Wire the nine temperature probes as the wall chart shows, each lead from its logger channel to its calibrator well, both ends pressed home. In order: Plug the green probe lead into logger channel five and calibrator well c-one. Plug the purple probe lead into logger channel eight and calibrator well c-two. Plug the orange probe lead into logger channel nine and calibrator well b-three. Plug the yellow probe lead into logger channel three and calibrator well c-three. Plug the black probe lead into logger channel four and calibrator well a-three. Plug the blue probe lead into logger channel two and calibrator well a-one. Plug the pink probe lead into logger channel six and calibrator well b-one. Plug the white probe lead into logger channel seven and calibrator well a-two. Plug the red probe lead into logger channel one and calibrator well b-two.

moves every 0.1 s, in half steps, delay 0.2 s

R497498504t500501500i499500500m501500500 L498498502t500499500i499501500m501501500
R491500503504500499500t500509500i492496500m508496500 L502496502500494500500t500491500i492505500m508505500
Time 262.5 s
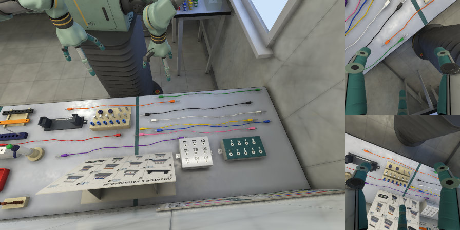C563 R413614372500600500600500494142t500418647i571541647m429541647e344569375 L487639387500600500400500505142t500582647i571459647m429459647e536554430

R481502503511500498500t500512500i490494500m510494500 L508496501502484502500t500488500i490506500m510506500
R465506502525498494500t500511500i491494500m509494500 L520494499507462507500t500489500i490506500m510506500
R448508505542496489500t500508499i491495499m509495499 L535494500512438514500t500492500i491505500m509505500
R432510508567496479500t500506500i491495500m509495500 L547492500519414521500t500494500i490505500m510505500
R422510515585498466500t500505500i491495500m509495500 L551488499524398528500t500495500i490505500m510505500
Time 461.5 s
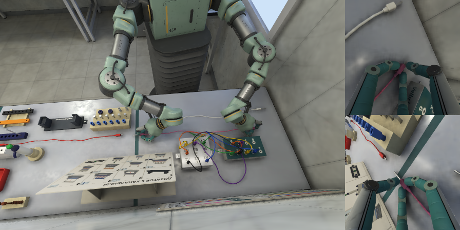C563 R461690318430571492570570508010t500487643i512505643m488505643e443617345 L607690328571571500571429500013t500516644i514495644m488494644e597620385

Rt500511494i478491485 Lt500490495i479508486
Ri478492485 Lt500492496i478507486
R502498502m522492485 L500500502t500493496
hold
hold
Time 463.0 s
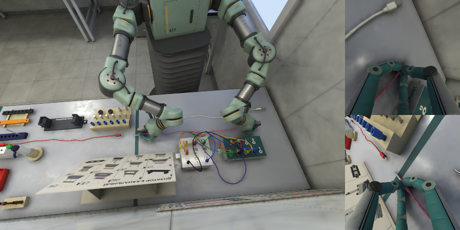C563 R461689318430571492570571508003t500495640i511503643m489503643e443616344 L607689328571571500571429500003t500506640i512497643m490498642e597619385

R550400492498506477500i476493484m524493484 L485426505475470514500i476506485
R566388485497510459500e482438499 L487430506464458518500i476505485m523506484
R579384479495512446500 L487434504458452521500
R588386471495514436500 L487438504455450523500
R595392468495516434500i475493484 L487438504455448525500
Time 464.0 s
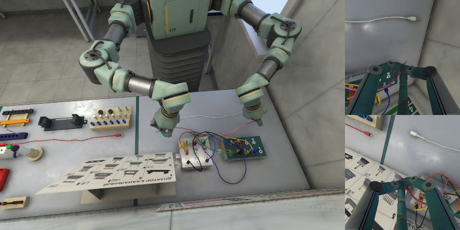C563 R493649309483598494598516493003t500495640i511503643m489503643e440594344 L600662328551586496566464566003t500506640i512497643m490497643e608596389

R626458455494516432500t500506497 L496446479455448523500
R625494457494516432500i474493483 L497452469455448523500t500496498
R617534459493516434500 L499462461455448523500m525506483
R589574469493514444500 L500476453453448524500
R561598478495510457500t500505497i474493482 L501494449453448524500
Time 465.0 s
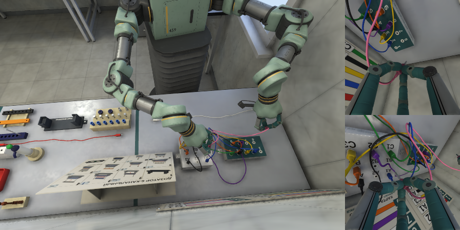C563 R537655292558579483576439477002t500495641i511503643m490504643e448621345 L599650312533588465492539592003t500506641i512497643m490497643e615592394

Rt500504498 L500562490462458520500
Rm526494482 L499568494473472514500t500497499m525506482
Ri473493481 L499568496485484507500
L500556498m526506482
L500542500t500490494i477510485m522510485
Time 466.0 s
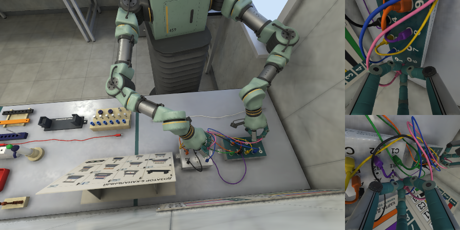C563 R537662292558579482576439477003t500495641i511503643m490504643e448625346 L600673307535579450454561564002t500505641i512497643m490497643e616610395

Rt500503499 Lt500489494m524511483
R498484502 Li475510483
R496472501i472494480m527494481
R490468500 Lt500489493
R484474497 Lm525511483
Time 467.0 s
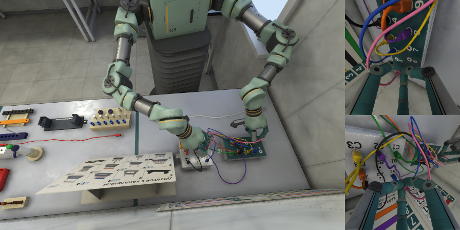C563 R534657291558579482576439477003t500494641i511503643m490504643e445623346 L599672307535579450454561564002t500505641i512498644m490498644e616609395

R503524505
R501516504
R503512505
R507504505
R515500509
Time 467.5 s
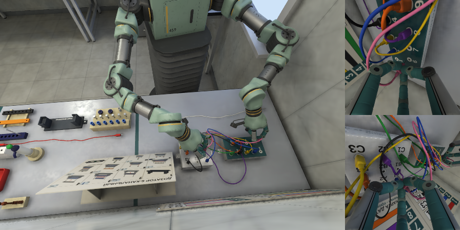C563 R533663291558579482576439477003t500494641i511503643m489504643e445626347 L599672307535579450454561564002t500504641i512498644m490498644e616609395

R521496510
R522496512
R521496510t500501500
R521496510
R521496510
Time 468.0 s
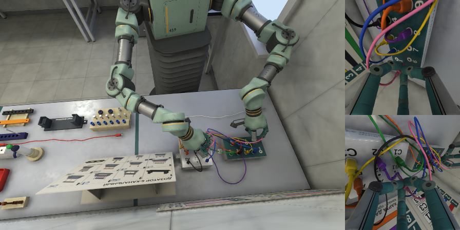C563 R537664292558579482576439477003t500494641i511503643m489504643e448627347 L599672307535579450454561564002t500504641i512498644m490498644e616609395

R520496512m528495481
R513498508t500512493i476489484m523489485
hold
R492496501
R482496497i475489483m524489483
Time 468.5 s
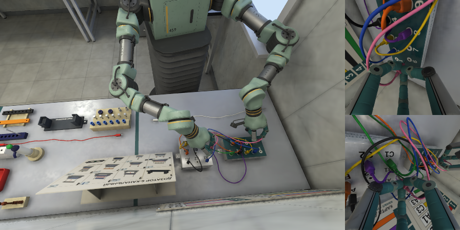C563 R541663294558579482576439477003t500494641i511503643m489503643e451627346 L599672307535579450454561564002t500504641i512498644m490498644e616609395

R474496496t500512493
R476496496
R480496497
R488494498
R492496499
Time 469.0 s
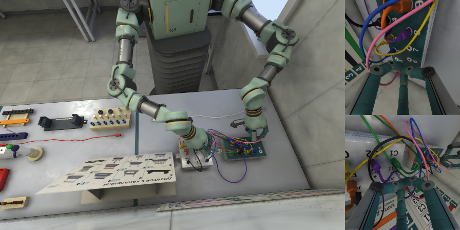C563 R538663293558579482576439477002t500496641i511502644m489503644e449627347 L599672307535579450454561564002t500504641i512498644m490498644e616609395

hold
hold
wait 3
R497498504 L495500505
R495498505 L494504509
R495502505 L494508509
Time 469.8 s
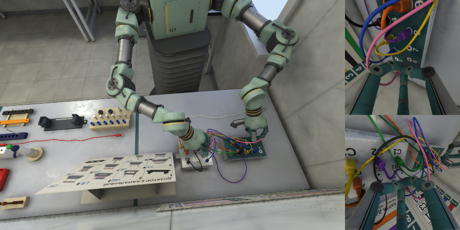C563 R537663292558579482576439477002t500496641i511502644m489503644e448626347 L599672307535579450454561564002t500504641i512498644m490498644e616609395

R497504504 L499508506
R500508502 L502506502
R502510502 L504508501
L504508501
L502512502
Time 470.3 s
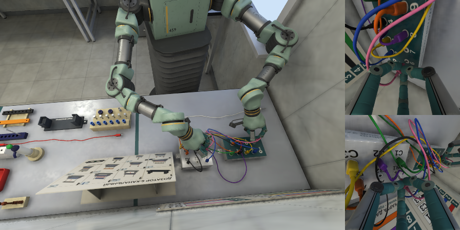C563 R536664292558579482576439477002t500496641i511502644m489503644e447627347 L599674308535579450454561564002t500504641i512498644m490498644e616611395

L502512502
L502512502
hold
hold
hold
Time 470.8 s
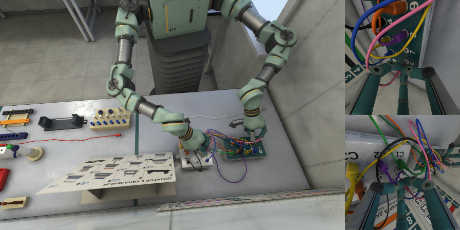C563 R536665292558579482576439477002t500496641i511502644m489503644e448628347 L599675308535579449454562564001t500503640i512497644m490498644e616611395

R500498500 L502498502e495496495
L502488502e497486495
L500486502
L495488503
L495494505
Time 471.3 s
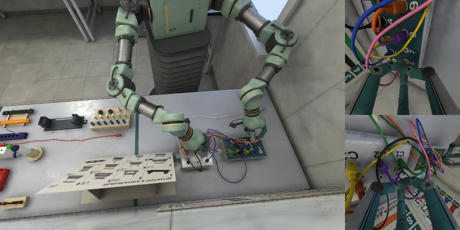C563 R536666292558579482576439477002t500496641i511502644m489503644e448628347 L599675308535579450454561564001t500504640i512497644m490498644e616610395

L497500506
L499504504
L500508502
L500508502
L498506502
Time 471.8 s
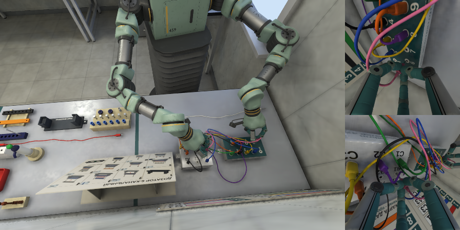C563 R536666292558579482576439477002t500496641i511502644m489503644e447628347 L599674308535579450454561564001t500504640i512497644m490499644e616609395

hold
hold
hold
L500496502
L500488502
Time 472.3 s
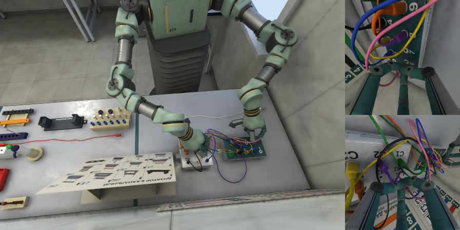C563 R536665292558579482576439477002t500496641i511502644m489503644e448628347 L599675308535579450454562564001t500503640i512497644m490498644e616610395

L504486501
L508488499
L508496499
L504500501
L500504502
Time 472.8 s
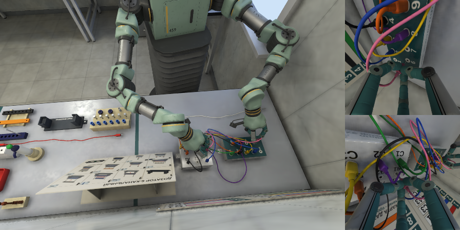C563 R536666292558579483576439477002t500496641i511503644m489503644e447628347 L600673307535579450454561564001t500503640i512497644m490498644e616609395

L500506502
L500508502
L500506502
hold
hold
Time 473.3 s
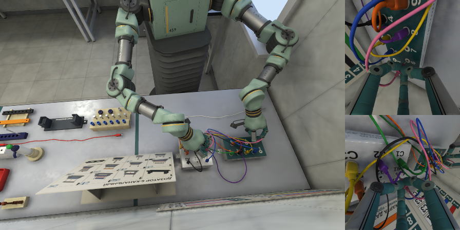C563 R536666292558579482576439477002t500496641i511502644m489503644e447628347 L600675307535579450454561564001t500503640i512497644m490498644e616610395

L500496502
L499488504
L499486506
L497488508
L497496508
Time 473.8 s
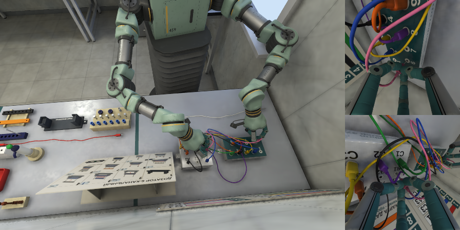C563 R536666292558579482576439477002t500496641i511503644m489503644e448628347 L600675307535579450454561564001t500503640i512497644m490498644e616610395

L497502506
L499504504
L500506502
L500506502
L500506502
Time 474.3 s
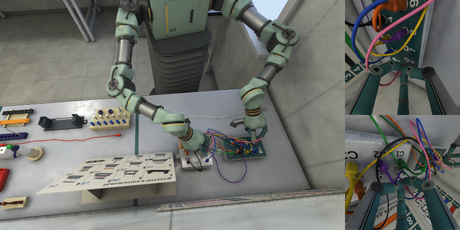C563 R536666292558579482576439477002t500496641i511503644m489503644e447628347 L600674308535579450454561564001t500503640i512497644m490498644e616610395

hold
L500504502
L500504502
hold
hold
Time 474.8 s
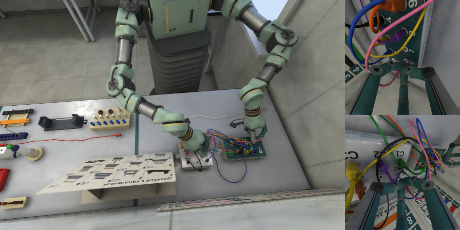C563 R536666292558579482576439477002t500496641i511502644m489503644e447628347 L600675308535579450454561564001t500503640i512497644m490498644e616611395

L500494502
L500486502
L498484498
L497488493
L495496495
L496502497
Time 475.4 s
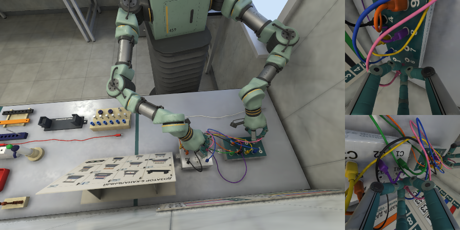C563 R536666292558579483576439477002t500496641i511503644m489503644e447628347 L600674308535579450454561564001t500503640i512497644m490498644e616610395

L498504502
L500506502
L500506502
Rm525490482 L500506502
L499506504
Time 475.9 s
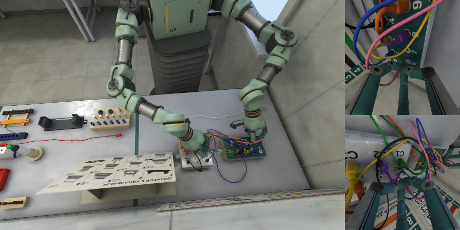C563 R536666292558579482576439477002t500496641i511503644m489503644e447628347 L599675307535579450454561564001t500503640i512497644m490498644e615610395

hold
hold
L500494502
L500484502
L501478504
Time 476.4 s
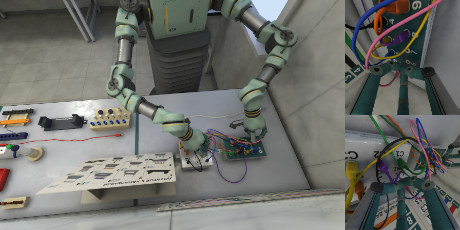C563 R536666292558579482576439477002t500496641i511503644m489503644e448628347 L599675307535579449454562564001t500503640i512497644m490498644e615611395

L501476506
L501484508
hold
hold
hold
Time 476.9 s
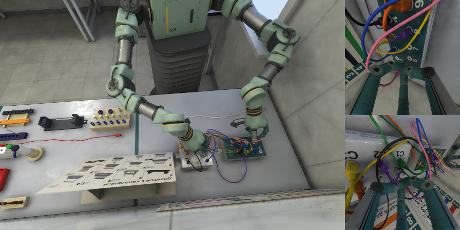C563 R536666292558579482576439477002t500496641i511503644m489503644e447628347 L600671307535579450454561564001t500503640i512497644m490498644e616609395

L499502506
L498506510
L498510510
L499512506
L499512504
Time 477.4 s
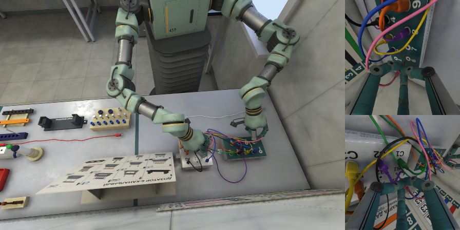C563 R536666292558579483576439477002t500496641i511503644m489503644e447628347 L599672308535579450454561564001t500503640i512497644m490498644e616609395

L500510502
L500508502
L500508502
hold
L500504502
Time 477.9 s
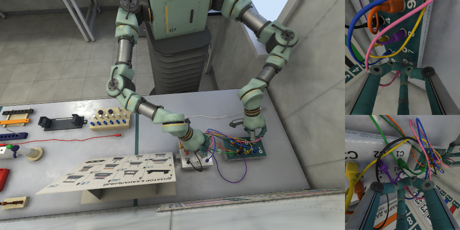C563 R536666292558579482576439477002t500496641i511503644m489503644e447628347 L600675308535579450454561564001t500503640i512497644m490498644e616611396

L500504502
hold
hold
R500504502
R500512502
R500520502 L499512504
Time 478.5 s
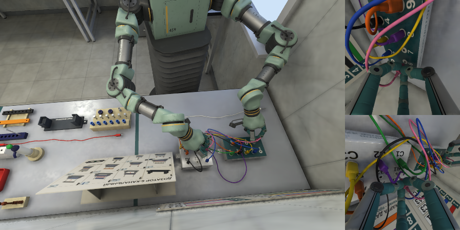C563 R536666292558579482576439477002t500496641i511503644m489503644e447628347 L600676308535579450454561564001t500503640i512497644m490498644e616612396

R500520502 L497520504e493506495
L497520504e493506495
Li475511483m525511482e493506495
R500502500 L502506502
R502500500m525489483 L502500502t500492495
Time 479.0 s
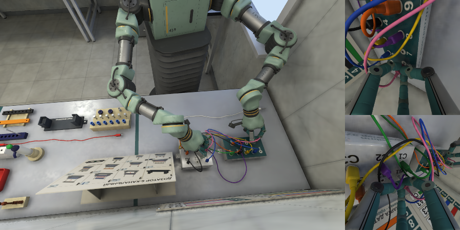C563 R536668292559579482576439477001t500496641i511503644m489503644e448630348 L599677308535578449454562564000t500502640i512496644m490498644e616612395

Rt500504497i481493488m518493489 L502498502t500498499i482507489m518507488
Rt500492502i496501497m504501498 Lt500510504i495500498m503498498
R500500502t500483505i506507502m494507502 L502500502t500518507i506494502m493492502
Rt500482506i508508503m492508503 Lt500519507i507492503m491491502
Ri507509503m491508503 Li508492503m491490503
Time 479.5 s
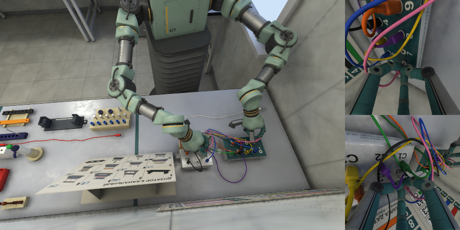C563 R536668292559579482576439477003t500495641i512503644m489503644e448630347 L599677308535579450454561564002t500503640i512496644m489499645e616611395

Rt500496501m495504501 Lm495495501
Ri501501500m498501500 Lt500505501i502499500m499498500
R499494504m500499500 L497496504t500505502i499501500
R497486504 L497486504t500506502
R497476504t500504500i496497500m503498500 L495476503t500500502i496503500m504502500
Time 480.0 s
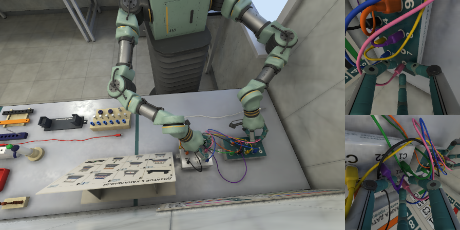C563 R536669292558579482576439477029t500478647i519512647m481512646e448630347 L600677308535579450454561564027t500518646i520488647m480489647e616611395

R495470505i495497500m505498500 L496468501t500496500i495503499
R495470505t500504500m505498500 L496466501i495503499m504502500
R495480505t500504500i495497500m505498500 L498476502t500493499i495503500m504503500
R497488504t500504500m504497500 Lt500496500m504503500
Rt500502499i496498498m503498498 Lt500499500i499500500m501501500
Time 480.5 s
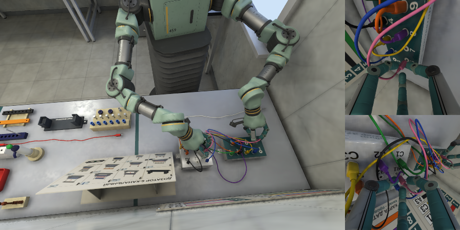C563 R536665293558579482576439477020t500482646i515509647m484509647e447628347 L599673308535579450454561564019t500517647i515491646m484491647e616609395

Rt500508496i489493493m511493494 Lt500494497i492504496m508504496
Rt500504500i495497500m504498500 L498496502t500497500i497502500m503501500
Rt500502502i499499502m501499502 Lt500496501i497502501m503502501
Rt500500503i505503503m495503503 Li499501502m501501502
Rt500503501 Lt500496500i496502500m503502500
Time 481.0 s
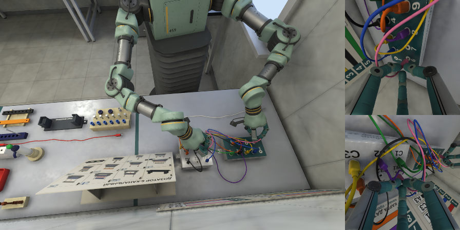C563 R535664293558579482576439477004t500488644i508504644m492505644e446627347 L599672308535579450454561564007t500512645i510494645m489494645e616608395

Rt500505500m497502500 Lt500495500i495503500m505503500
Rt500506500 Lt500495500i499501500m501500500
Rt500505497i492496496m508496496 Lt500494497i492505495m508504495
Rt500512492i481489489m519489489 Lt500492496i489506494m511506494
Rt500501500i496498500m503498500 Lt500492495i488507493m511507494
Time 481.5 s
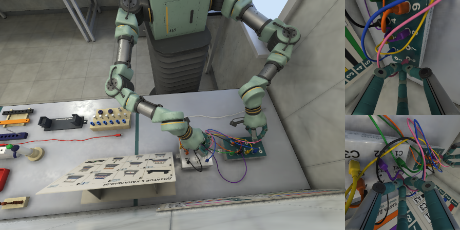C563 R535664293558579482576439477007t500493647i512507647m488507647e446627347 L599671308535579450454561564001t500507648i507496648m492496648e616608395

R500498502t500499501i502501501m498501501 L500498502t500494497i491505495m508505496
R497506504t500508496i491495494m508495495 L499506504t500496498i494504497m506503497
R495514503t500514491i483490488m517490489 L497514506m505503497
R495514503t500514492 L497516506
Lt500488493i484510489m516509490
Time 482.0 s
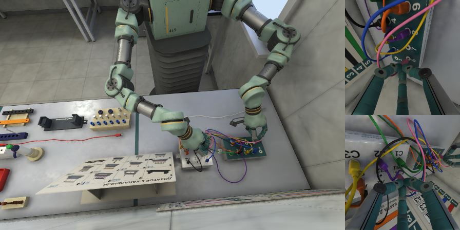C563 R535664293558579482576439477001t500495646i508505646m491505646e446627347 L599671308535579450454561564000t500506647i506496647m493496647e616608395

Rt500513492i483489488m517490488 L499510504t500487493i482511488m517511489
Rt500499501i503501501m497501501 Lt500487492i481512487m518511488
Rt500506497i492494495m509494495 Lt500487492i480513486m519512487
Rt500514491i482488487m519488487 Lt500486492i479513485m520512486
Rt500512493i484490490m516490490 Lt500485491i478514484m521513485
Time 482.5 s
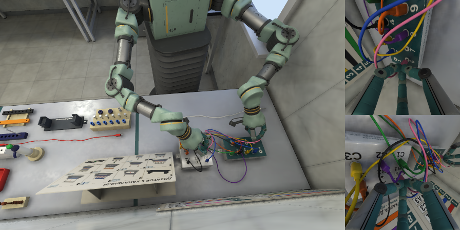C563 R535665293559579482575438477000t500497645i507506645m492505645e446628347 L598672309535579449454562564000t500505646i506495647m493495647e616609395

Rt500507496i490493494m510493494 Li477514483m522513484
Rt500503498i495496497m505496497 Lt500484490i477515482m523514483
Rt500502498 Lt500483489i476515481m524514482
Rt500503498 Li475516480m525515481
Lt500482488i474516479m526515480
R499510504 L499514504t500481488i473517478m527516479
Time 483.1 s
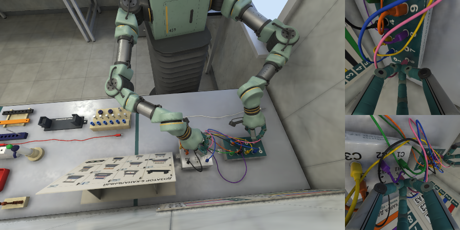C563 R535665293559579482575438477000t500496646i508506645m492506645e446628347 L598673308535579449454562564000t500504646i506495647m493495647e616609395

R499514504 L499518504t500481487i472517477m527516478
Lt500480487i471518476m528517477
Ri495496497 L501518504t500480486i470518475m529517476
R500512500t500502499i497497498m503496498 Lt500479486i470519474m529518475
R502500500500500500500t500503498i495496497m505495497 L502500500500500500500
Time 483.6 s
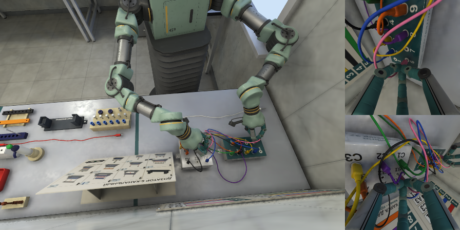C563 R535665293559579482575438477000t500496645i508506646m492506646e446629347 L598673309536578449454562563000t500503645i506495647m493495647e616610395

hold
L500500500
R500500502 Li470518474
hold
hold
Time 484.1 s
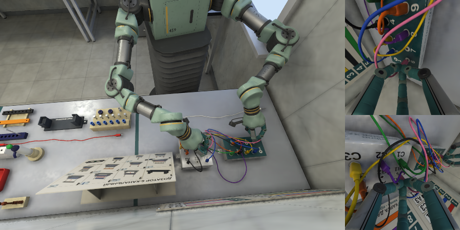C563 R535665293559578482575438477000t500495645i508505645m492505645e446629347 L599673308536578448455563563000t500503646i506496647m493496647e616610395

R499506504t500502499i497498499m502498499 L499506504
R497512504 L499516504
R497520504 L499524504
R497526504t500503499i496497498m503497498 L499532504
R500532502t500504498i494495497m505495497 L499542504
R500536502 L499542504
R500536500 L499550504t500480486
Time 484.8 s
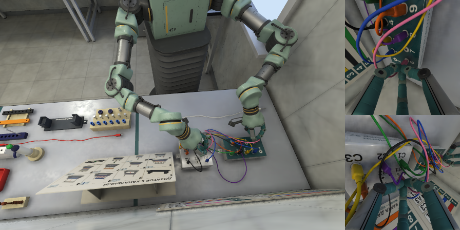C563 R535666293560578481574437478002t500496645i509507646m491508646e445630348 L598674309536577448455564563000t500503645i506495647m493495647e616611395

R500536500t500503499 L501558504m530518475
R500532500m506494497 L501560504
L504560503
Lt500485489i473520477m528519478
Lt500489493i477518482m523517483
